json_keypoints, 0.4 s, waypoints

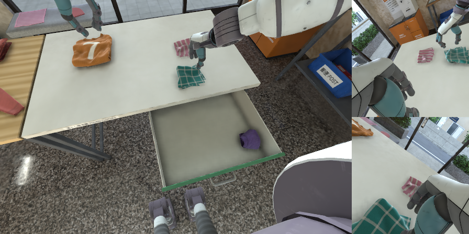R 692 -249 885, 4 1 -100, 100 5 4, 50, tips 21 23 153, 30 93 154, 6 93 154. L 760 149 1062, 0 0 -100, -57 82 0, 27, tips 21 -34 153, 30 -82 154, 5 -82 154. Base. Head -15 64. Camera 202 -15 1354, 42 -11 -90, -26 -97 0
{"right": {"points": [686.7, -250.2, 1004.9, 657.1, -251.2, 883.5, 726.7, -247.3, 886.6], "thumb": [21.3, 22.9, 153.0], "index": [29.9, 93.2, 154.4], "middle": [5.7, 93.0, 154.3]}, "left": {"points": [760.0, 148.7, 1181.5, 746.3, 168.3, 1061.6, 773.0, 129.3, 1061.5], "thumb": [21.4, -34.0, 153.2], "index": [29.6, -81.7, 154.3], "middle": [5.4, -81.7, 154.1]}, "base": [0.0, 0.0, 0.000], "head": [-0.263, 1.116]}

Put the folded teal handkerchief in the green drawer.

{"right": {"points": [727.7, -213.4, 1000.3, 693.5, -213.0, 880.1, 763.1, -213.4, 880.4], "thumb": [21.3, 23.9, 153.0], "index": [29.9, 92.7, 154.4], "middle": [5.7, 92.0, 154.3]}, "left": {"points": [759.2, 148.5, 1182.1, 745.6, 168.1, 1062.1, 772.5, 128.9, 1062.0], "thumb": [21.4, -33.8, 153.1], "index": [29.6, -81.9, 154.4], "middle": [5.4, -81.7, 154.0]}, "base": [-0.1, -0.1, 0.000], "head": [-0.261, 1.114]}
